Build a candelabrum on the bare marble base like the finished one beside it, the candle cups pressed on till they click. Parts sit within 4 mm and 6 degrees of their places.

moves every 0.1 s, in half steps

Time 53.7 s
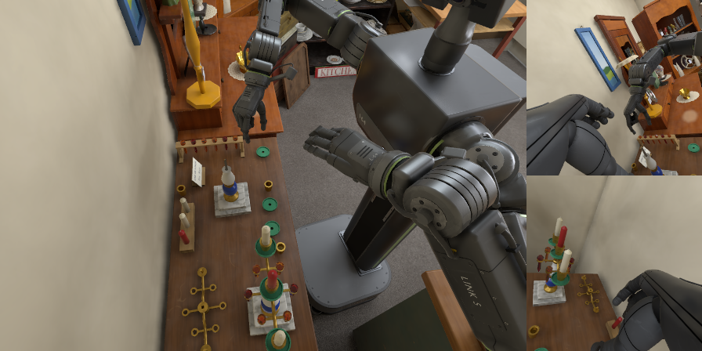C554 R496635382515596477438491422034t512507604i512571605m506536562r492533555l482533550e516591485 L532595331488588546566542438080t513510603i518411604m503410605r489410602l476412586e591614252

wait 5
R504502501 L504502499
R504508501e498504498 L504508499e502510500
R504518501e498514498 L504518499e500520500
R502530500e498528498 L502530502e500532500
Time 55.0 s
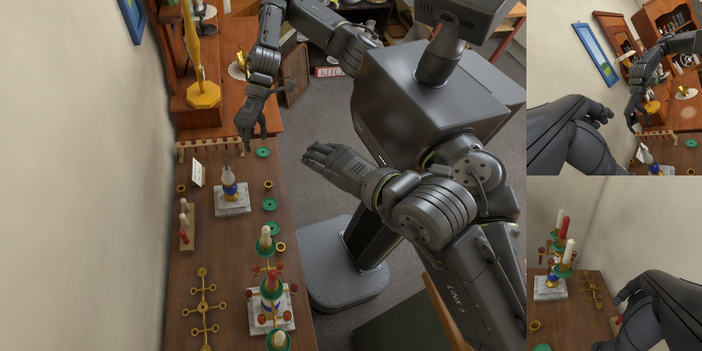C554 R496645382515596477438491422034t512507604i512571605m506536562r492533555l482533550e516600485 L532606330488588547566542438080t513510603i518411604m503410605r489410602l476412586e593623252

R502538502e500540498 L504538501e500540500
R502538502e500540498 L504540501e498542500
R502544502e500544498 L502544500e500546500
R502542502e500544498 L502542500e498546500
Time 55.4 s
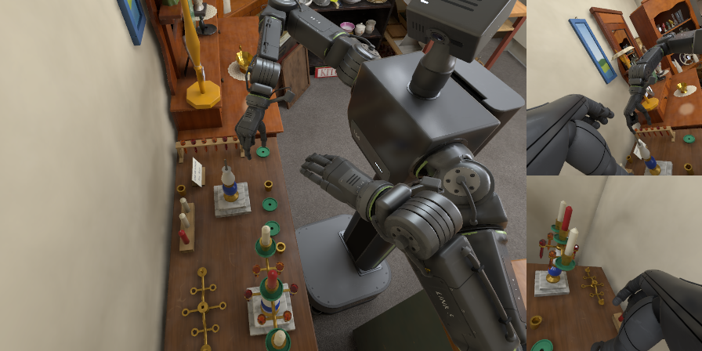C554 R496653382515596477438491422034t512507604i512571605m506536562r492533555l482533550e516607485 L533613330488588546566542438080t513510603i518411604m503410605r489410602l476412586e593630252

R502542500e500542498 L502540500e498544500
R502544500e500546498 L502544502e498546500
R502550502e498550498 L502550502e498550498
R502548502e500550498 L502550502e498552500
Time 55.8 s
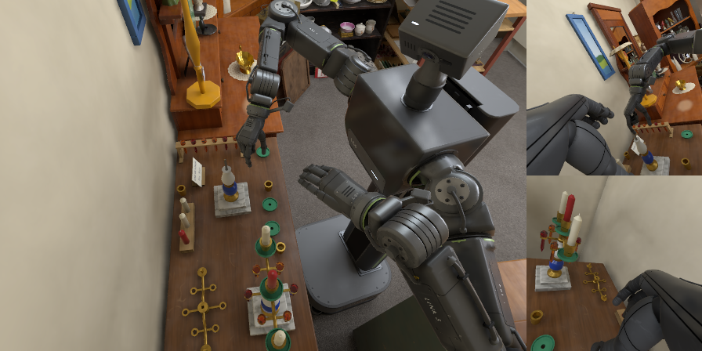C554 R496661382515596477438491422034t512507604i512571605m506536562r492533555l482533550e516615485 L532621330488588546566542438080t513510603i518411604m503410605r489410602l476412586e593638252

R502546502e500548498 L502548502e498550500
R502548502e498548498 L502548502e498548500
R502544502e498546498 L502544502e498546500
R502540502e498540498 L502538500e498540498
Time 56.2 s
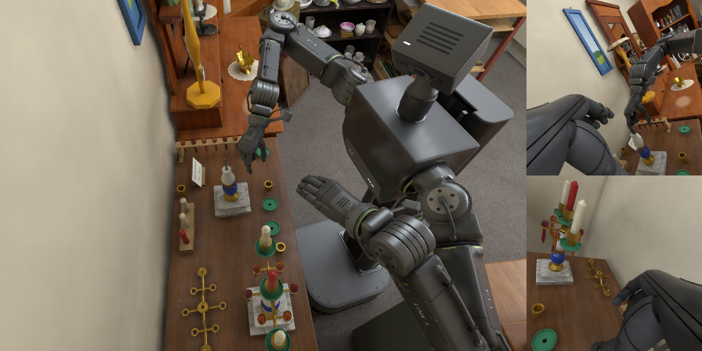C554 R496670382515596477438491422034t512507604i512571605m506536562r492533555l482533550e516624485 L532630330488588546566542438080t513510603i518411604m503410605r489410602l476412586e593647252

R502540500e500542498 L502540500e500542500
R502544500e500546498 L502546502e500548500
R502546500e498548498 L502548502e498550500
R502544502e500544498 L502544502e498546500
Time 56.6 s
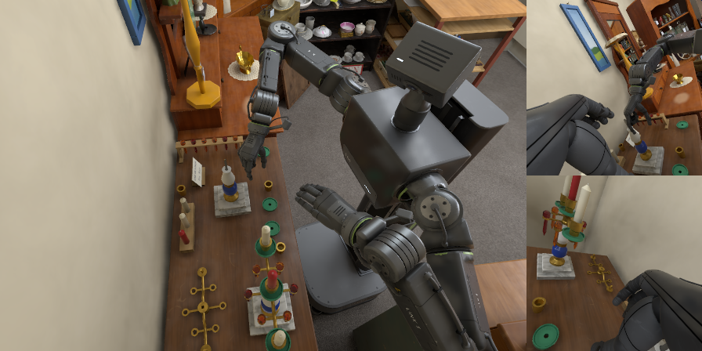C554 R496678382515596477438491422034t512507604i512571605m506536562r492533555l482533550e516632485 L532638330488588546566542438080t513510603i518411604m503410605r489410602l476412586e593655252

R502544502e500544498 L502544502e500546500
R502542502e500544498 L504542501e498544500
R502542502e500546498 L502542500e498546500
R500542500e500544498 L502542500e498546500
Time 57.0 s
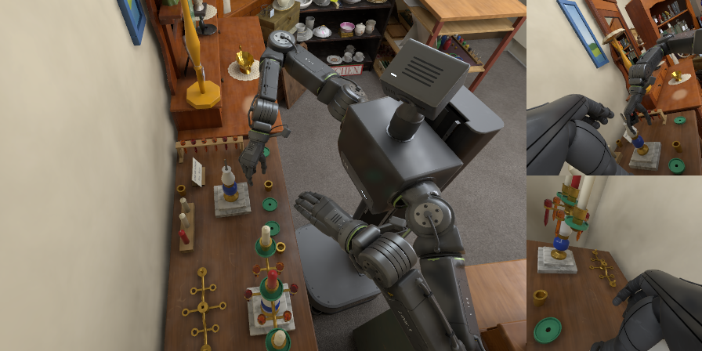C554 R496685382515596477438491422034t512507604i512571605m506536562r492533555l482533550e516640485 L533646330488588546566542438080t513510603i518411604m503410605r489410602l476412586e593663252

R500542500e500546498 L502542500e496546501
R502536500e500544498 L502536502e488546500
R502526502e500534500 L502524502e489536498
L502512502
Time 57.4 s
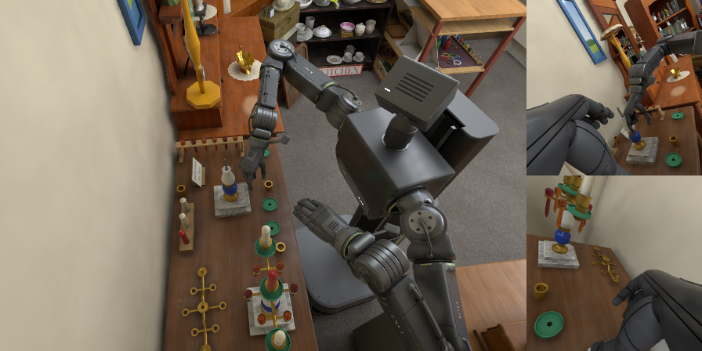C554 R496692382515596477438491422034t512507604i512571605m506536562r492533555l482533550e516647485 L532652330488588546566542438080t513510603i518411604m503410605r489410602l476412586e591670252

hold
hold
hold
Rt500499500i501502500m500500502
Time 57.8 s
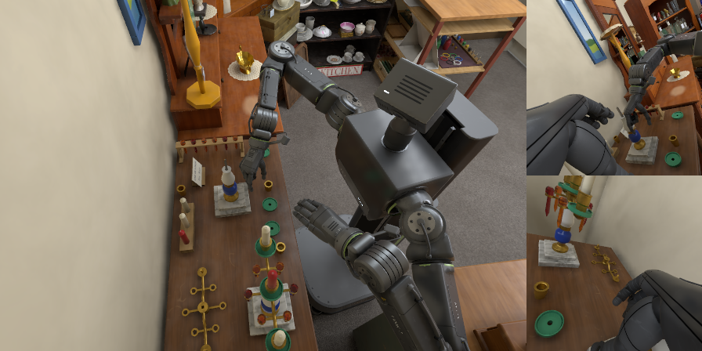C554 R496693382515596477438491422034t512507604i512571605m506536562r492533555l482533550e516648485 L533653330488588546566542438080t513510603i518411604m503410605r489410602l476412586e591671252

Rt500494501i503508501m499503517
Rt500487500i505514500m498519535
Rt501484499i505514499m499540539
Ri505510498m501543525
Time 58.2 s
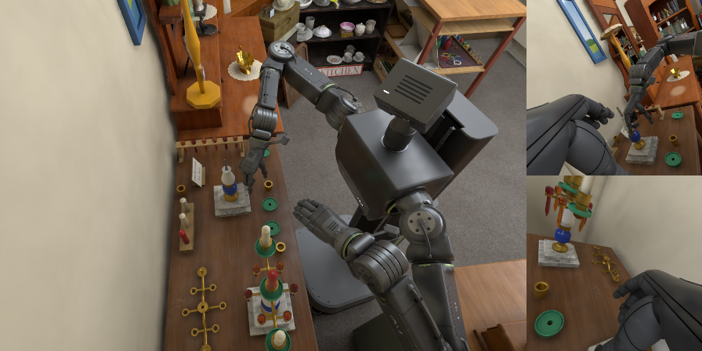C554 R496693382515596477438491422060t512496605i517584606m504553597r492533555l482533550e516648485 L533653330488588546566542438080t513510603i518411604m503410605r489410602l476412586e591671252

Rm502536508
Rt500498499m501520500
hold
Rm500503500
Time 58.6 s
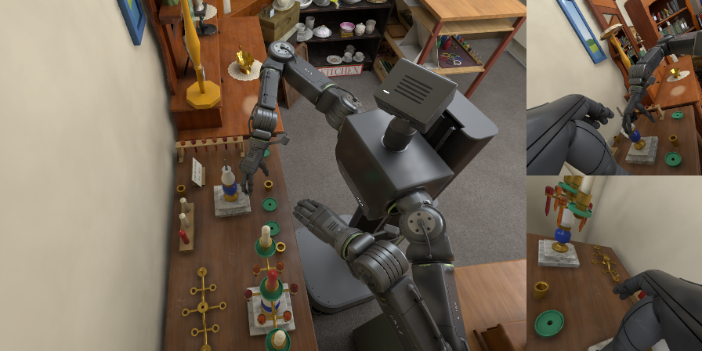C554 R496693382515596477438491422081t513490603i520587605m505589605r492533555l482533550e516648485 L533653330488588546566542438080t513510603i518411604m503410605r489410602l476412586e591671252

hold
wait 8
R493498485t500509502i500496501m500496500
R481496467502504500500t500515502i500490501m500491500
R466494437502508500500t500516501i500489500m500489500
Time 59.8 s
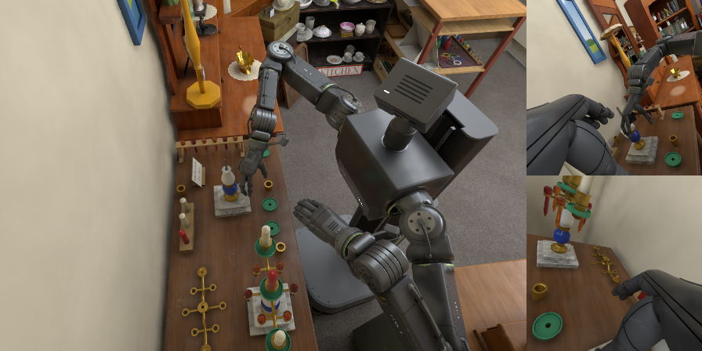C554 R494692380515596477438491422075t513497605i520582606m505586605r492533555l482533550e514647483 L533653331488588546566542438080t513510603i518411604m503410605r489410602l476412586e591671252

R455496415502510498500m500489500
R448498398502510498500t500503500i500494499m500490500
R445502392502512498500t500502500m500495500
R445508390502512500500t500502500i501500500m500501500e443482381
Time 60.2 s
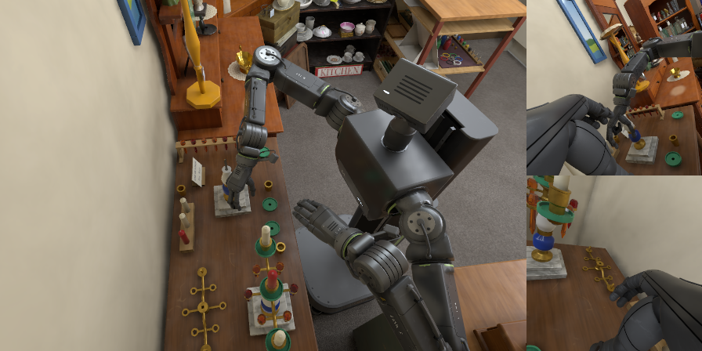C554 R485692364516596478433494426054t513506605i520573605m505573605r492533555l482533550e502642466 L532653330488588546566542438080t513510603i518411604m503410605r489410602l476412586e591671252

R445514390502514500500t500507500i500499500m500500499e452488377
R445518390502514500500t500501500i500499500m500498500e460496377
R447524390502516500500t500502500i500497500m500497500e467508380
R447530392500516498500t500497500i500499500e475516379
